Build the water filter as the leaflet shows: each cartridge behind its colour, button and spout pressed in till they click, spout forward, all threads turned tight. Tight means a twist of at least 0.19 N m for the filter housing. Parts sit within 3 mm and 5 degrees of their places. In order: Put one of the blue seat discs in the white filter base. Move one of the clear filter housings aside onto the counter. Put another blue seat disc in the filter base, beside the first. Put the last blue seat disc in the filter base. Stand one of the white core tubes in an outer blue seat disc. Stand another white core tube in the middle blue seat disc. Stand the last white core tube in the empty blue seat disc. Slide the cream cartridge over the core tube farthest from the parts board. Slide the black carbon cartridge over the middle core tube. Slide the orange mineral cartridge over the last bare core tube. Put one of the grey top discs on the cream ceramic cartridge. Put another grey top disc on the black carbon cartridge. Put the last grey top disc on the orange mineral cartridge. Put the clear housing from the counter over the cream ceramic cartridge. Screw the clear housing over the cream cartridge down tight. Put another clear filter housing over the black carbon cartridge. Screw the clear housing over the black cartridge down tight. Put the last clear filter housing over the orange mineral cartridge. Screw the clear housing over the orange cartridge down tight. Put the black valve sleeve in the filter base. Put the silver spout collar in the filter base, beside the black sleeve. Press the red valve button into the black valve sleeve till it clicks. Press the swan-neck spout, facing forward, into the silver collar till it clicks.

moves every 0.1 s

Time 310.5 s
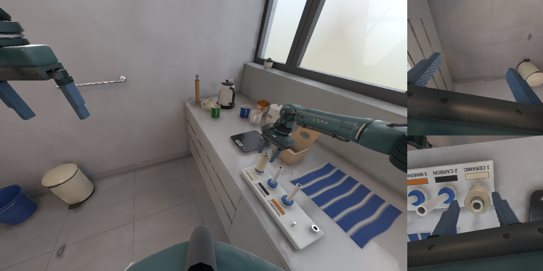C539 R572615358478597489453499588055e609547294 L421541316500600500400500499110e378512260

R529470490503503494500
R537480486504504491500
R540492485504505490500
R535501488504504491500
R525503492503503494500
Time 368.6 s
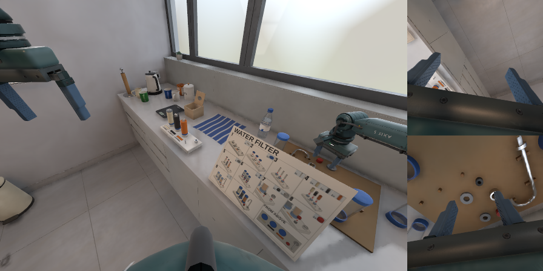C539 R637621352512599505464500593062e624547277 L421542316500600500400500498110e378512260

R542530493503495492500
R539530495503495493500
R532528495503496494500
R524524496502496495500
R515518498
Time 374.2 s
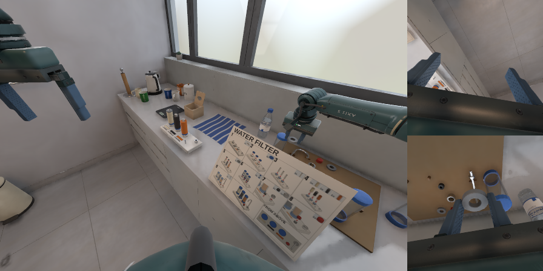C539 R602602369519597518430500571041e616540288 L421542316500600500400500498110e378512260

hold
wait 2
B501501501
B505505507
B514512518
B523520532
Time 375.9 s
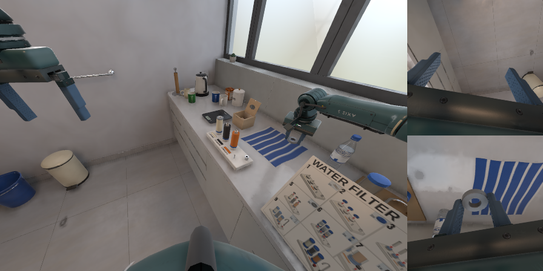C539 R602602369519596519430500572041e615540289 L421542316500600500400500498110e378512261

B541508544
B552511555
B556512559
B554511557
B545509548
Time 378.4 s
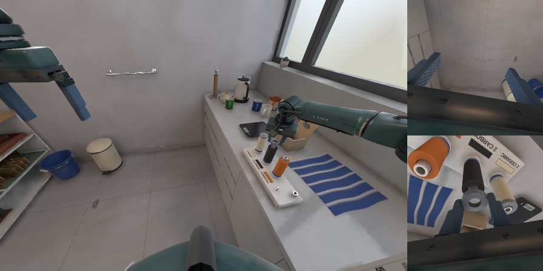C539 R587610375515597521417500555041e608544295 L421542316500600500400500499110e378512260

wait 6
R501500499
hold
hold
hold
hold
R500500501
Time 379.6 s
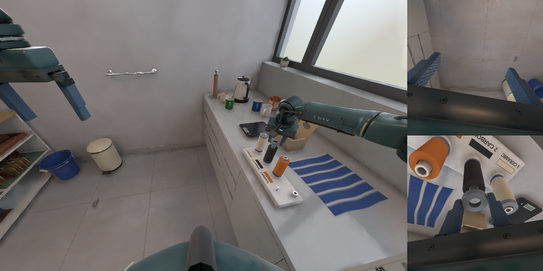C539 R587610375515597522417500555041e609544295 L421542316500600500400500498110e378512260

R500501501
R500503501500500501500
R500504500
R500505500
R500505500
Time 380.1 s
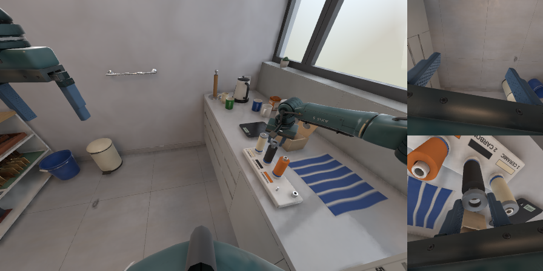C539 R587612375514597522417499555041e608545295 L421542316500600500400500498110e378512260

R500506500
R500506500
R500506500
R500505500
R500505500
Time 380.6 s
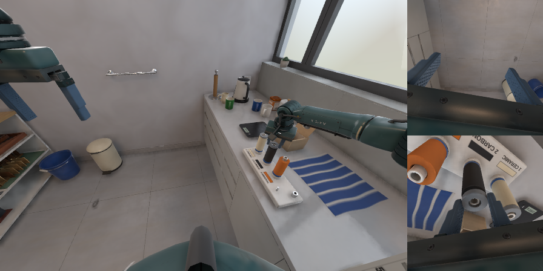C539 R587615375514597522417500555041e608546295 L421542316500600500400500498110e378512260

R500505500
R500504500
R500503500
R500502500
hold
hold
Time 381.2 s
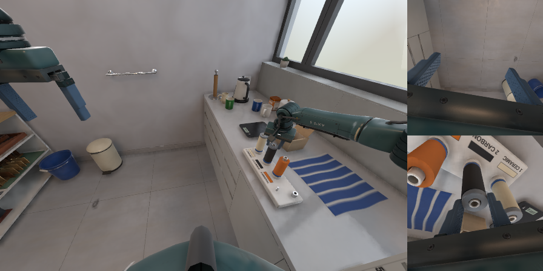C539 R587616375514597522417500555041e608547295 L421542316500600500400500498110e378512260

R500502500500500501514
hold
R501501500
hold
R500497500
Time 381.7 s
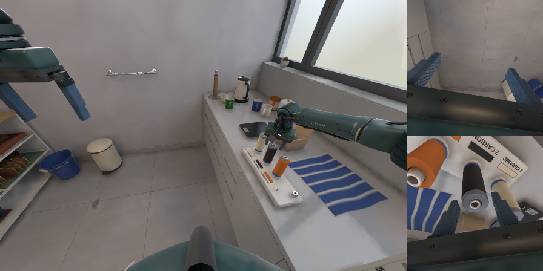C539 R588616375513597522417499555055e608547295 L421542316500600500400500498110e378512260

R500493500500501500500
R502487499500504500500
R505482497500508499500
R507479495501512499500
R509480493501516499500
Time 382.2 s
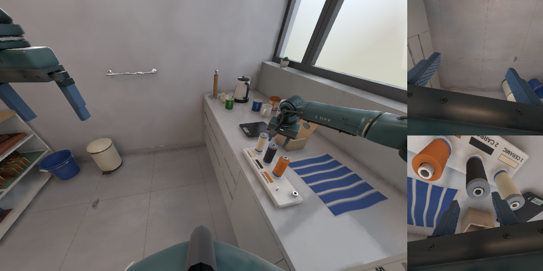C539 R590609373517596520425499566055e609544294 L421542316500600500400500498110e378512260

R511483493501519500500
R511487492500520500500
R511489492500520499507
R510490492500520499500
R511490492500519499500
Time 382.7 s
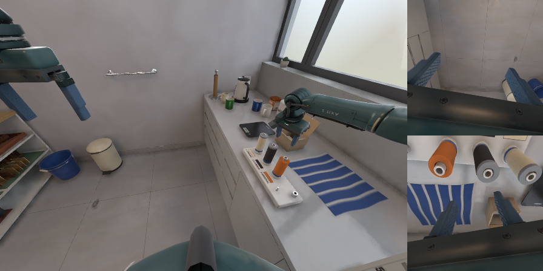C539 R595602369524596514452499588062e611541293 L421542316500600500400500498110e378512260

R511490492500519499500
R511490492500520499500
R510491491500520499500
R510491491500520499500e500492499
R510491491500520499500e500493499
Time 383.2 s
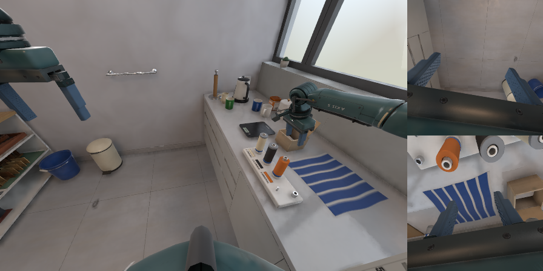C539 R601597365528596504486499599062e611538292 L421542316500600500400500498110e378512260

R510490492500519499500
R510491492500519499500
R510490492500520499500
R510490491500520499500
R510490491500519499500
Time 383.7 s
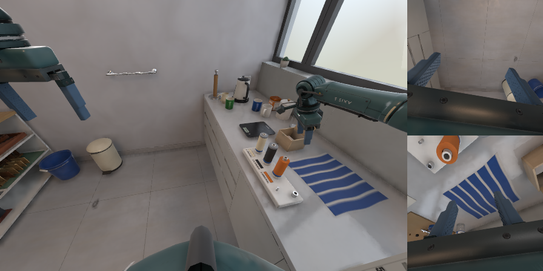C539 R606592360530595494522499598062e611536292 L421542316500600500400500498110e378512260

R510491491499519499500
R510491491499520499500
R509491492500520499500
R509490492500520499500
R509490491499519499500
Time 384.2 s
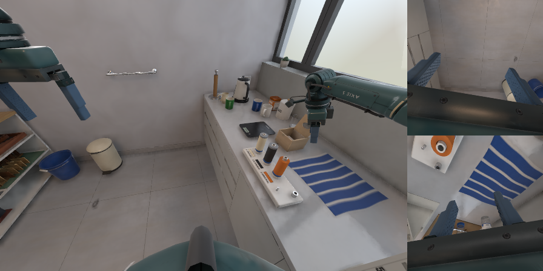C539 R611587356527595483555500584062e611535292 L421542316500600500400500498110e378512260

R509490491499519499500
R509490492499520499500
R509490492499520500500
R508491492499519500500
R509491491499519499500
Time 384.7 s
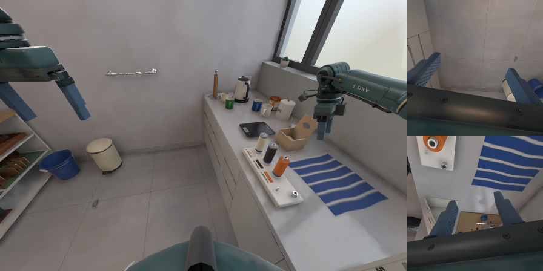C539 R615582351519594473580500560062e611534291 L421542316500600500400500498110e378512260

R509491491499520499500
R509490491499520499500e500493499
R508490492499520499500e499490498
R507490493500518499500e500491499
R507492494500516500500e501495497
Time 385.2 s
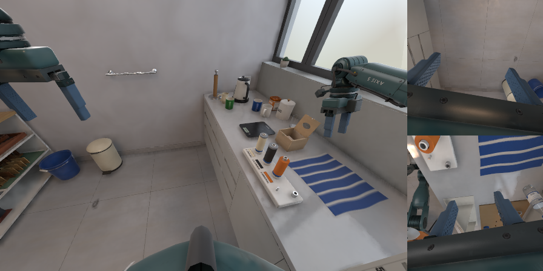C539 R619577348511594467595500531062e611531291 L421542316500600500400500498110e378512260

R506494495499513500500e499495499
R504496496499509500500e499495500
R502497498500505500500
hold
R500500500500500500500
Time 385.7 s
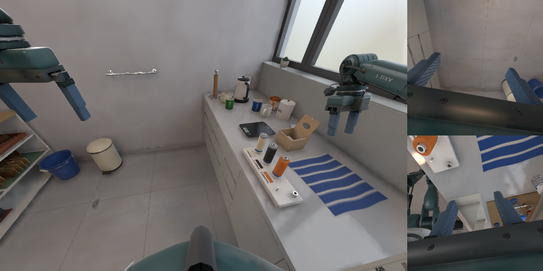C539 R621575346506594465598500517062e611529290 L421542316500600500400500498110e378512260

hold
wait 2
R500501500
R500504500e500504500 L500504500e500504500
R500511500e500510500 L500511500e500511500
R500519500e500518500 L500519500e500518500
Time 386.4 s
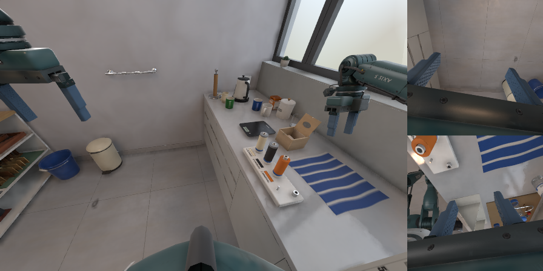C539 R621576346506594465598500518062e611528290 L421543316500600500400500499110e378511260

R500525500e500522500 L500525500e499523500
R500526500e500524500 L500526500e499524500
R500524500e500524500 L500525500e499524500
R500523500e500523500 L500523500e500523500
R500524500e500523500 L500523500e500523500
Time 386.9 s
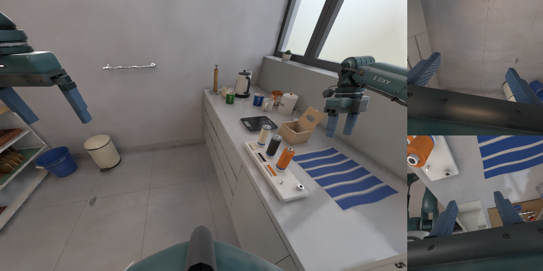C539 R621577346506594465598500518062e611530290 L421544316500600500400500498110e378513260

R500523500e500523500 L500522500e500522500
R500521500e500522500 L500521500e500522500
R500521500e500522500 L500521500e500522500
R500520500e499521500 L500520500e501521500
R500515500e499519501 L500515500e502518501
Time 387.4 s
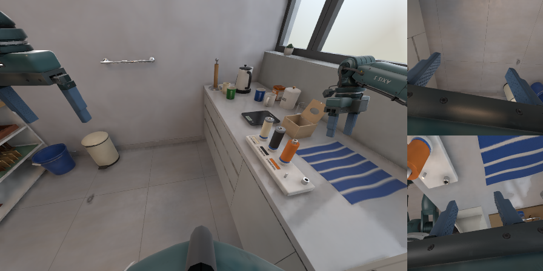C539 R621577346506594465598500518062e611528290 L420543316500600500400500498110e378511260

R500507500 L500508500
hold
L500500500
hold
hold
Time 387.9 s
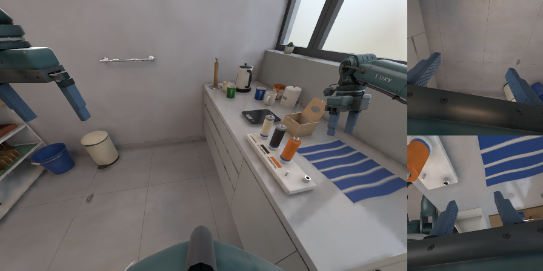C539 R621576346506594465598500518062e611529290 L421542316500600500400500498110e378512260

hold
B496498497
B487495492
B476490485
B466486479
B457482473
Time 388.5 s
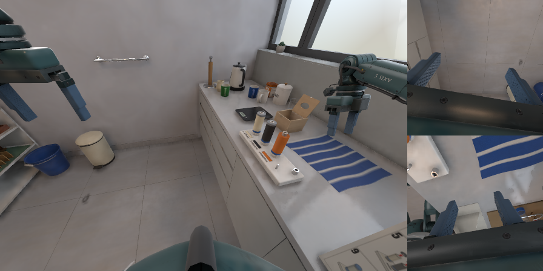C539 R621576346506594465598500518062e611529290 L421543316500600500400500499110e378512260

B449480469
B443477465
B439476462
B436475460
B435475460
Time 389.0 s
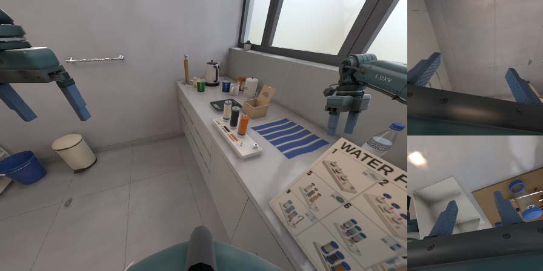C539 R621576346506594465598500518062e611529290 L421542316500600500400500498110e378512260

B437475460
B441477462
B446479465
B452481471
B460484476
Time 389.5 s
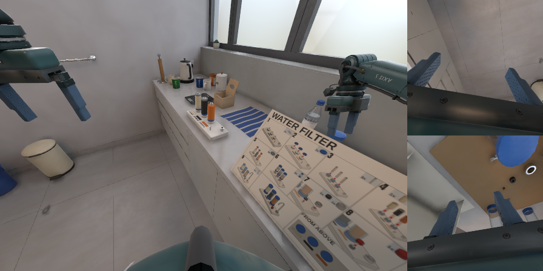C539 R621576346506594465598500518062e611529290 L421542316500600500400500498110e378512260

B470488481
B481492487
B492496494
hold
hold
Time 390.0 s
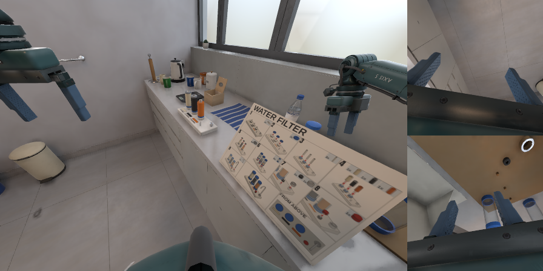C539 R621576346506594465598500518062e611529290 L421542316500600500400500498110e378512260

hold
hold
hold
hold
R504502500502501500500
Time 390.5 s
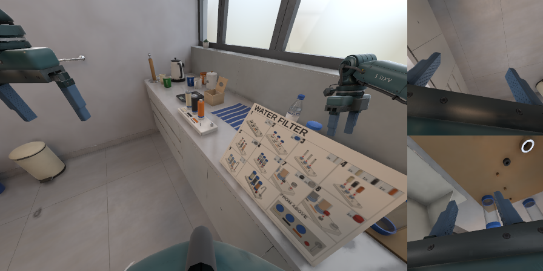C539 R621576346506594465598500518062e611529290 L421542316500600500400500498110e378512260

R509504499504502500500
R518509499507504501500
R525513499510506501500
R533517499513509501500
R538519499515510501500
